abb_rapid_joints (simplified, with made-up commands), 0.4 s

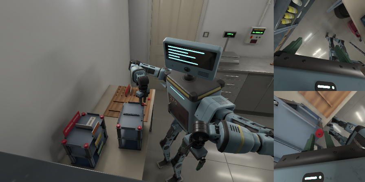R joints 115 45 -88 132 -77 92 156, 317 -160 276, 0 0 -100, -93 -36 0, 33. L joints 23 109 4 131 113 -88 40, 286 392 318, 0 0 -100, 0 -100 0, 110. Torso joints 497. Base. Camera 694 672 1032, -30 -76 -58, -93 37 0
T_ROB_R: MoveAbsJ [114.6,44.8,-87.8,131.7,-76.6,92.1,156.5], v10, fine, tool0;
T_ROB_R: g_MoveTo 32.5;
T_ROB_L: MoveAbsJ [22.8,108.8,3.7,131.1,113.2,-88.4,39.8], v10, fine, tool0;
T_ROB_L: g_MoveTo 110.0;
Set_torso [497.4];
Set_base [0.0,0.0,0.0];

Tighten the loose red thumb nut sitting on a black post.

T_ROB_R: MoveAbsJ [112.7,44.7,-84.9,131.4,-76.5,94.1,115.9], v30, fine, tool0;
T_ROB_R: g_MoveTo 39.5;
T_ROB_L: MoveAbsJ [23.3,108.7,3.5,131.2,113.3,-88.5,39.8], v10, fine, tool0;
